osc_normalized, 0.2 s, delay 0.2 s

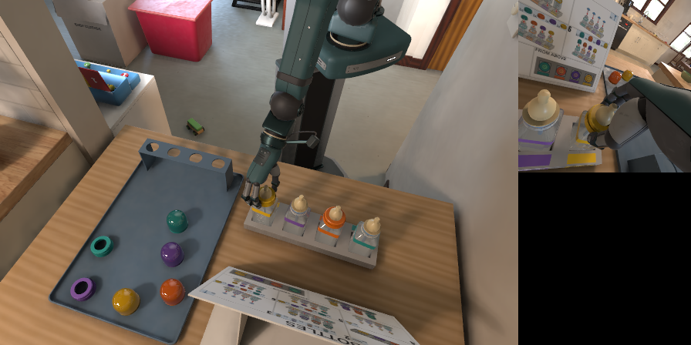R 386 -432 128, 20 6 -98, 33 -94 1, 48, tips 14 16 124, 22 79 125, 4 79 125. Base. Camera 773 -640 812, -54 26 -80, 42 91 2

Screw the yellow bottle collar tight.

[-0.010, 0.002, -0.001, -0.010, -0.285, -0.208, 0.00, -0.011, -0.048, 0.004, 0.002, 0.039, 0.003, -0.001, 0.022, 0.005, 0.000, 0.000, 0.000]
